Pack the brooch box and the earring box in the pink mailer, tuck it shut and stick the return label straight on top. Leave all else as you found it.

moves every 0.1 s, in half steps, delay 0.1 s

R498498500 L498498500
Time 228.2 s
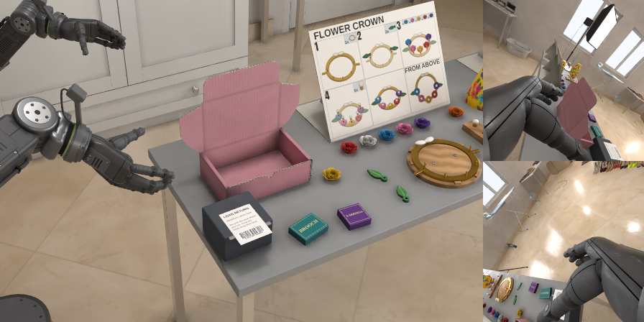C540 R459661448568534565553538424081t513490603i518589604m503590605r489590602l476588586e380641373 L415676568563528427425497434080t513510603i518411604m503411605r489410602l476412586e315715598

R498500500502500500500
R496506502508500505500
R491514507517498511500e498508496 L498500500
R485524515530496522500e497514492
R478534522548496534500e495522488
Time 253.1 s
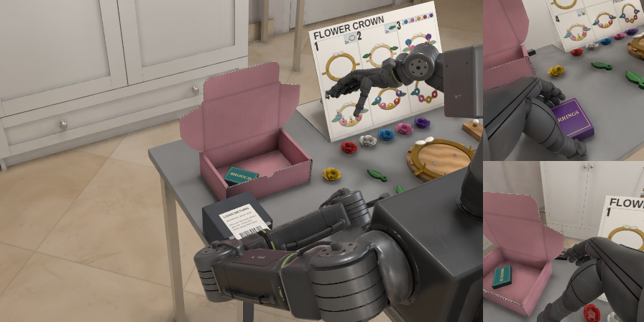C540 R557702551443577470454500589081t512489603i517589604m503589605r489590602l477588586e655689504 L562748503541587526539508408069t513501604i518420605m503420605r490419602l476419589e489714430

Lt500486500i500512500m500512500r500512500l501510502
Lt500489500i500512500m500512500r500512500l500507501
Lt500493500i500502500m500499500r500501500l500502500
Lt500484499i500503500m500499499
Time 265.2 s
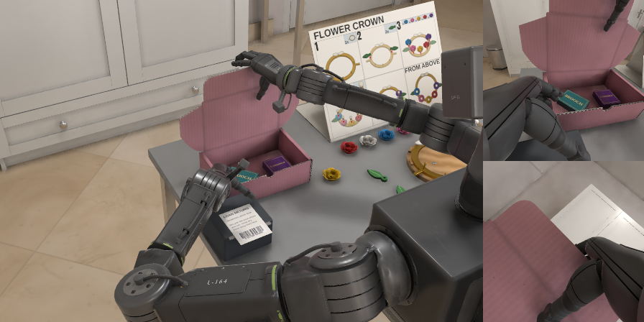C540 R499695564454571554443430543081t512489603i517589604m503589605r489590602l477588586e604691506 L495729507560571538554500416080t513511603i518412605m503411606r489409602l476413586e462696397

R509510485537500521500e504578470 Lr500501500
R511514481539500521500e505586462 L502500500
R514520477539500521500i501498501e501590454
R516528473533500516500t500502501e502590448
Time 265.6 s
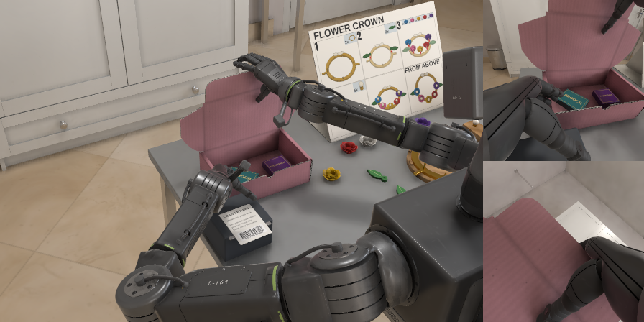C540 R500695562447555565451418530081t512488602i517591603m503589605r489590602l477588586e605701503 L496729507560571538554500416080t513511603i518413605m503411606r489410602l476412586e462696397

R518536471529500514500t500503501i501496502e502588444
R518546473525502512500i501494502e500582442
R516554477521502510500i501493503e498576442
R514550479519502509500t500499500i501494502e500558452
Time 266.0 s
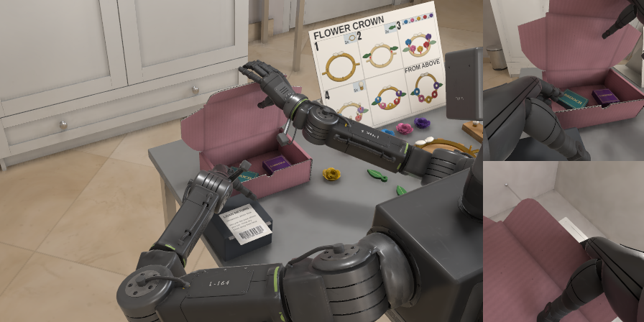C540 R503699557443538573459410515081t513490603i518590604m503589605r489590602l477588586e606717493 L496729507560571538554500416080t513511603i518413605m503411606r490410602l476412586e462696398

R514544479519502509500t500499500e506538468
R511536483518500507500i500497501
R507528488512500507500
R502500498504500502500
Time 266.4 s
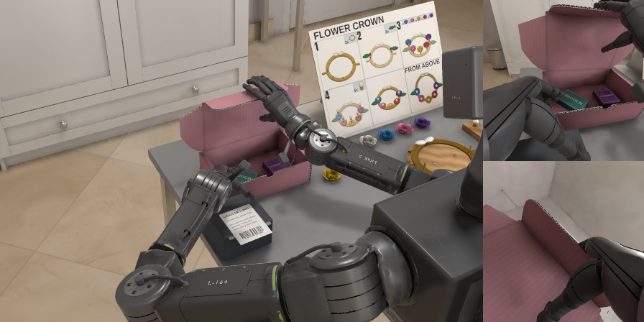C540 R504705554442529576463408507081t512489603i518587605m503589605r489590602l477588586e607722489 L496729507560571538554500416080t513511603i518413605m503411606r490410602l476412586e462696397

R500470506494500498500i500499500
R497434512484500493500i499500500 Lr499500500
R495412512479500490500i499501499
R495412510479500488500 L500496498
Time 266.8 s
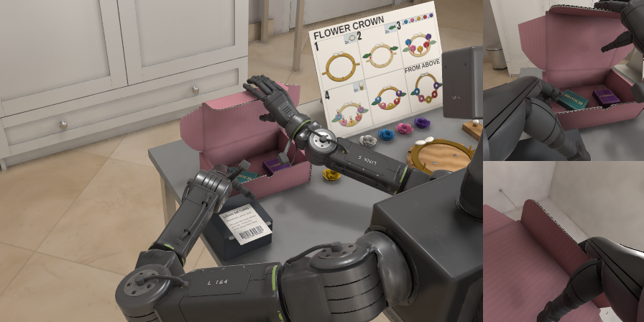C540 R504701555443532576462408510081t512489603i518587605m503589605r489590602l477588586e607719492 L496729507560571538554500416080t513511603i518413605m503411606r490410602l476412586e462696397

R498430504483498489500i500502499 L498490498
R500458500 L492478493
R502478498 L489468491
L489466491
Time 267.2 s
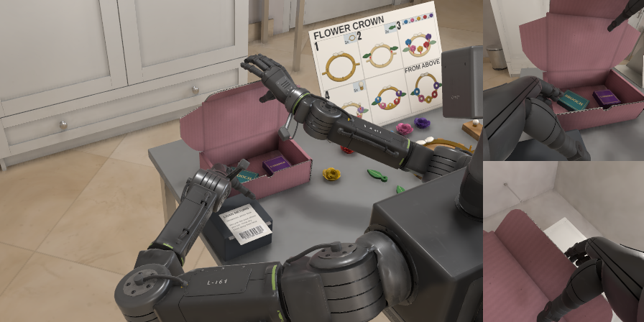C540 R503691556444541572457411518081t512489603i517588604m503589605r489590602l477588586e608711498 L495728507560571538554500416080t513511603i518413605m503411606r489410602l476412586e462696397

R504496498498500500500 L490472493
L496482496
hold
R502498500 L502494498
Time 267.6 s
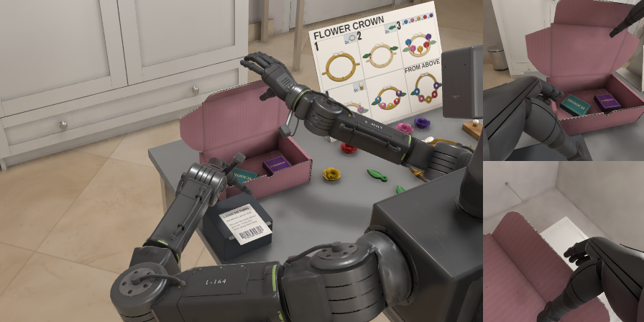C540 R503691556444543571456412519081t512489603i518589604m503589605r489590602l477588586e608710499 L493724506560571538554500416080t513511603i518413605m503411606r489410602l476412586e460693396

hold
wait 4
L504498500
hold
hold
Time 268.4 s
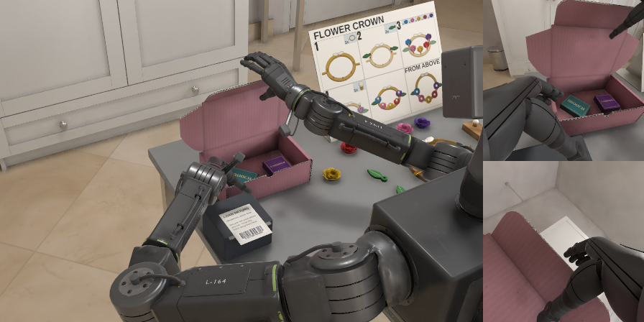C540 R503690556444543571456412519081t512489603i518589604m503589605r489590602l477588586e608710499 L493723505560571538554500416080t513511603i518413605m503411606r489410602l476412586e460693395

hold
R512498501496502502500 L490498501502496500500
R522496502490502505500 L473498506504490498500
R542496505479504511500 L445494514506478494500
R556494508471506516500 L420492524511470493500
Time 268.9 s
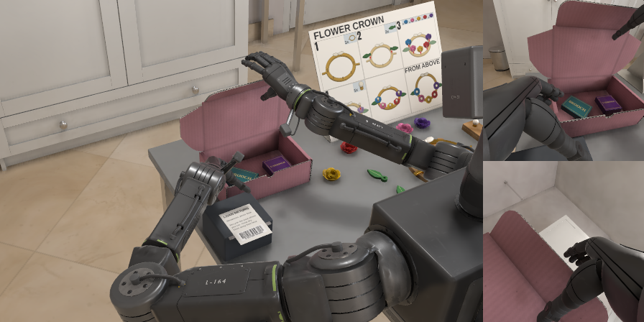C540 R505690556444544571458412522081t512489603i518589604m503589605r489590602l477588586e610710499 L491723506559570541556501417080t513511603i518413605m503411606r489410602l476412586e460693395

R567496513464510519500 L401488535513462491500
R571496517460510521500 L394486548515458491500e508514525
R571498521458512523500 L397484561517456491500e513518541
R569502521458512523500 L408484573517456491500
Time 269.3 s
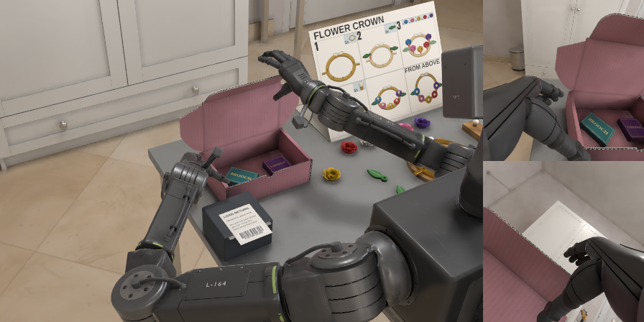C540 R514690558443550565467414538081t512489603i518589604m503589605r489590602l477588586e616711500 L477721512554564554570502428080t513511603i518413605m503411606r489410602l476412586e461695396

R563504523460512523500 L430484583517456489500
R558508524460510523500 L451484593517454489500
R552512526460510525500 L481486599517456489500
R548514528460512527500 L503488598515458489500
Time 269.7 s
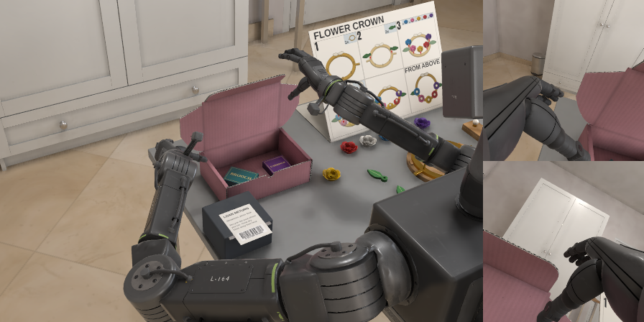C540 R525691562439557555483423562081t512489603i518589604m503589605r489590602l477588586e622713499 L463718528541555573586502450080t513511603i518413605m503411606r489410602l476412586e467701410

R542520527462512527500e511510493 L518492584513466491500
R536522527462512527500 L522494562509474493500
R530526526462512527500 L517496535506484496500
R522530526462512527500
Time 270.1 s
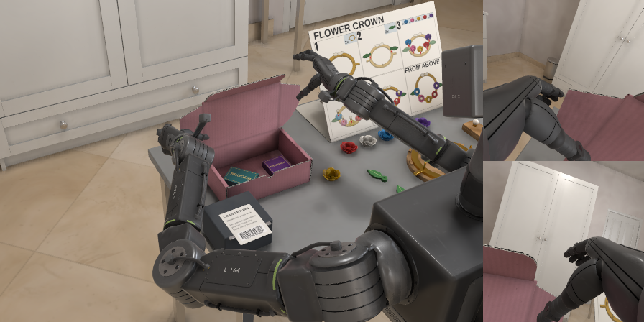C540 R531695566433558546499437578081t512489603i518589604m503589605r489590602l477588586e624715497 L464717541530548582594500466080t513511603i518413605m503411606r489410602l476412586e476706422

R514534525462512527500 L504498504
R506540523462510527500
R500542522462510527500
R495546520462510527500
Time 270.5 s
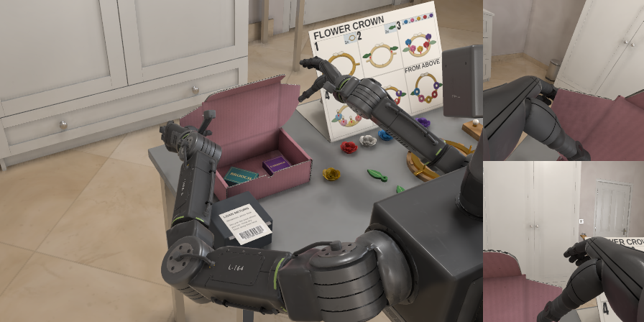C540 R533701570426556537512457589081t512489603i518589604m503589605r489590602l477588586e621718495 L465717542528547584595500468080t513511603i518413605m503411606r489410602l476412586e477706423

R487550517460512527500
R481554515460512525500
R475556512462510525500
R471554510464510523500
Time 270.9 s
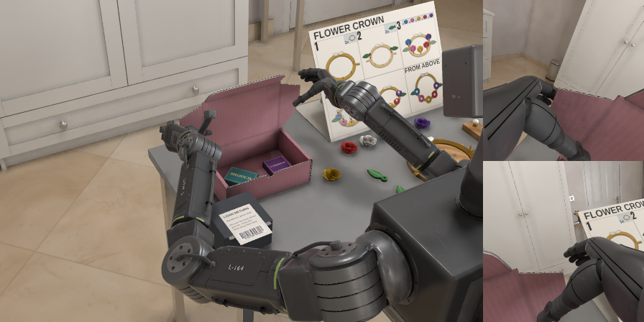C540 R531709573420552530523481595081t513489603i518589604m503589605r489590602l477588586e615720493 L465717543528547584595500468080t513511603i518413605m503411606r489410602l476412586e477706423

R473546506471508518500e464500493
R480532503479506512500e474496498
R490518501489504507500
hold
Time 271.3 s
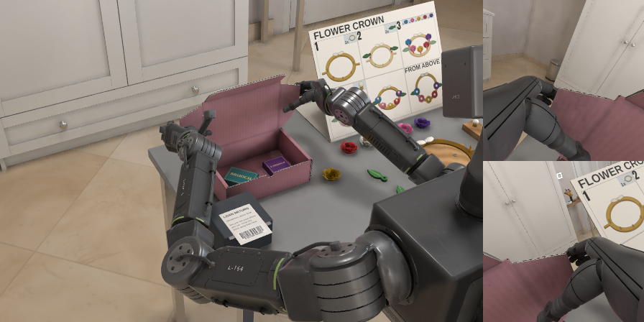C540 R527716575416548525528499596081t512489603i518589604m503589605r489590602l477588586e610720492 L465717543528547584595500468080t513511603i518413605m503411606r489410602l476412586e477706423

hold
hold
R496500498500504500500 L504498504500496500500
R490498497500508500500e486492503 L507498509500492500500
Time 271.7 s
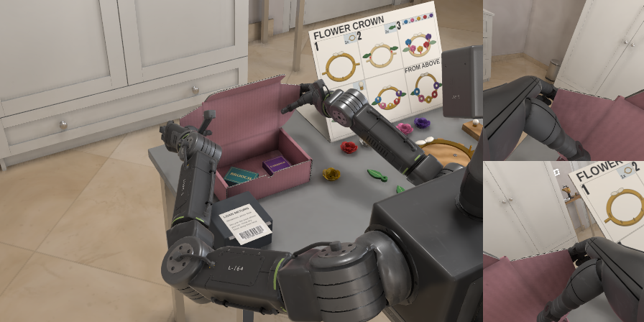C540 R526717575415547525528500596081t512489603i518589604m503589605r489590602l477588586e610720492 L465717543528547584595500468080t513511603i518413605m503411606r489410602l476412586e477706423

R482498497500516500500e478488502 L513498515500484500500
R476498494500522500500e472486502 L519500515500478500500
R479500486500530500500e466490498 L525502510500470500500
R486502477500536500500e468496494 L528502498500464500500
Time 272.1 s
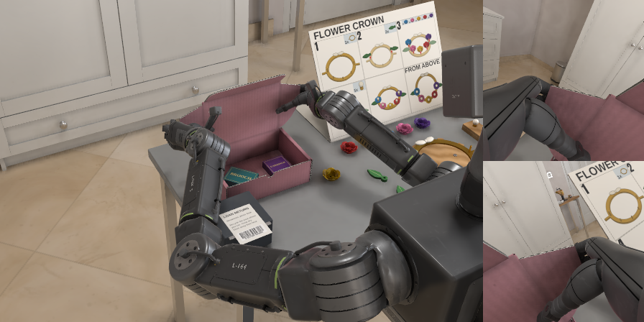C540 R523717575418547533537500593081t512489603i518589604m503589605r489590602l477588586e607719492 L466717545521547586597500477080t513511603i518413605m503411606r489410602l476412586e480707426

R494502469500534500500e478500492 L531502488500466500500
R497500462500526502500e485506489 L534500480502472500500
R495500458e493510487 L540502481502486502500
R489502453500502500500 L547502483500498502500
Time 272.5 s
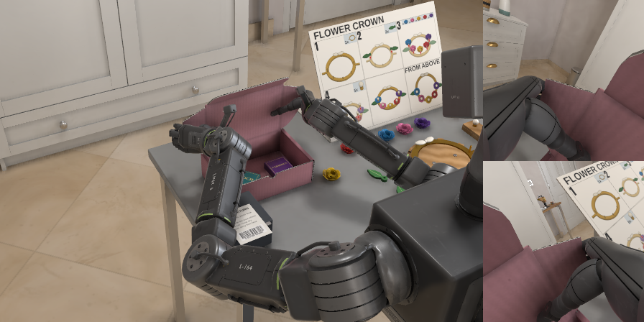C540 R523718570425546547554501584081t512489603i517593602m503589605r489590602l477588586e604720490 L470717542504547588600499496080t513511603i517409603m503411606r489410602l476412586e486712429

R484504451500492498500i501496502 L553502488500508502500e501508492
R483506453500486498500i501495502e501520482 L551506490498512502500
R485506459500482498500i500495502 L545506491500516500500
R487506465500480500500i500496501 L537506493500520500500
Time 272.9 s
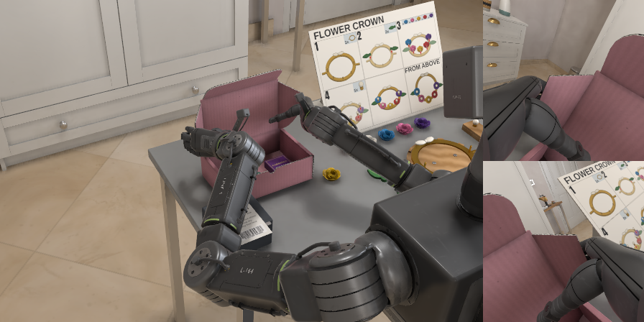C540 R521718563423547544550501587081t513490603i518590604m503589605r489590602l477588586e605722488 L477718540507547588600500492080t513511603i518411604m503411606r489410602l476412586e486713427

R495502480502478500500 L519502493500522500500
R508500499502476500500i500497501 L497500492500524500500i501499500
R525498518502476498500i500497501 L473498488500524502500
R536496529504476496500i500497501 L457494485500524506500
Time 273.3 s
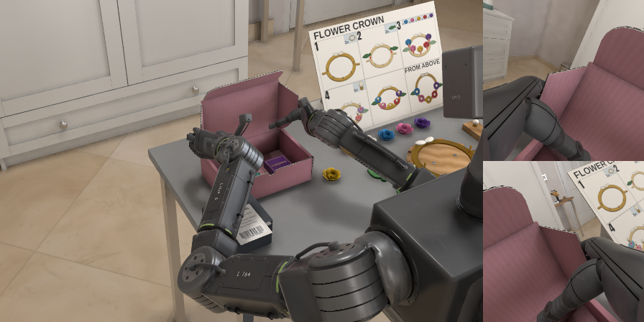C540 R521719561418547533537500593081t513490603i518586605m503589605r489590602l477588586e610724488 L479719539520547586597500478080t513511603i518411604m503411606r489410602l476412586e482713423

R540494529511478491500i500497501 L453492483499522516500
R536492527519480485500i500497501 L457492485498520524500
R528494522526484478500i500499500 L465494489496516534500
R523496520532488474500i500504499 L470494494497512540500i499500500
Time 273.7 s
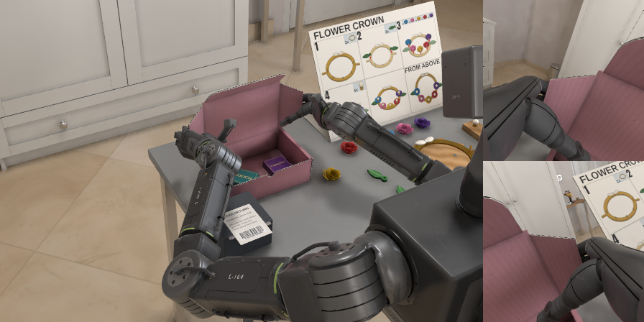C540 R526718565417549528527492596081t512489603i518583606m503589605r489590602l477588586e616722491 L473718537525549583594508467080t513511603i518411604m503411606r489410602l476412586e477711419

R517496519534490472500i500506498 L476496496497510546500e486482495
R517494519538490471500i500506499 L476496498496510548500
R515494517538490471500 L478496498496510548500
R515496517538490471500 L480496499497510546500
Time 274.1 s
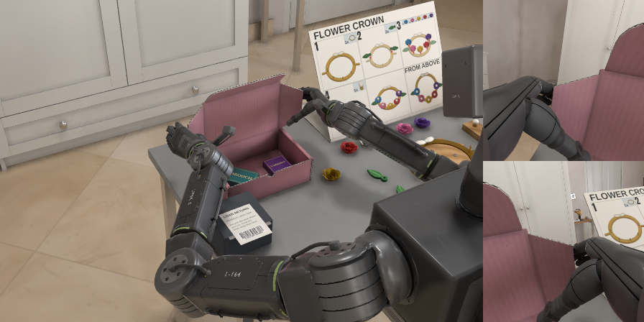C540 R529718569424556533518470593081t512489603i518589604m503589605r489590602l477588586e620720494 L468718537516556581587531461080t513511603i518411604m503411606r489410602l476412586e474708417

R515498517536490473500 L478496496497510546500
R515498517536490473500e519484515 L478496496497510546500
R515498517536490473500 L478496498496510548500
R515496517538490471500 L480496499496510548500
